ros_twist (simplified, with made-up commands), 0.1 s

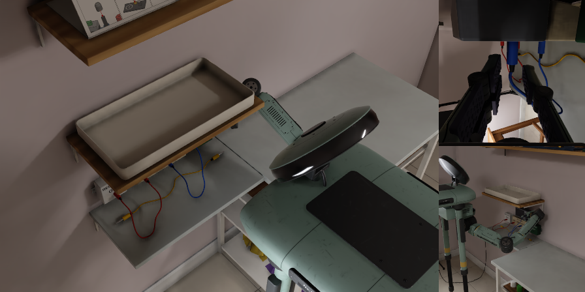R 730 -91 182, 19 89 -42, 2 -43 -90, 24. Base. Camera -290 664 1412, 53 -45 -71, -65 -76 0

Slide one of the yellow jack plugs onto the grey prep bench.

twist: {linear: {x: -0.144, y: -0.068, z: -0.065}, angular: {x: -0.38, y: -0.04, z: 0.65}}
gripper: {position: 0.025}
cmd_vel: {linear: {x: 0.000, y: 0.000}, angular: {z: 0.00}}
